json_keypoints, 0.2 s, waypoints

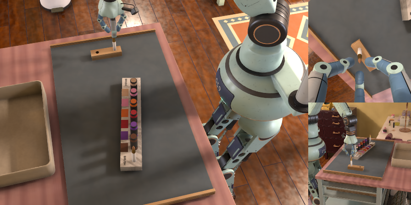R 445 -277 132, 0 1 -100, 91 42 0, 23, tips 0 -19 147, 17 10 147, -17 10 147. Base. Camera 596 783 1073, -18 -58 -79, -96 27 2
{"arm": {"points": [444.6, -278.0, 251.5, 425.1, -286.2, 131.4, 464.1, -268.0, 131.6], "thumb": [0.0, -19.4, 146.5], "index": [17.0, 10.0, 146.8], "middle": [-16.9, 9.7, 146.5]}, "base": [0.0, 0.0, 0.000]}

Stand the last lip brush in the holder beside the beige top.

{"arm": {"points": [445.2, -278.1, 240.1, 425.5, -286.4, 120.0, 464.9, -268.0, 120.2], "thumb": [0.0, -20.2, 146.5], "index": [17.6, 10.4, 146.9], "middle": [-17.4, 9.4, 146.6]}, "base": [0.3, 0.3, 0.000]}
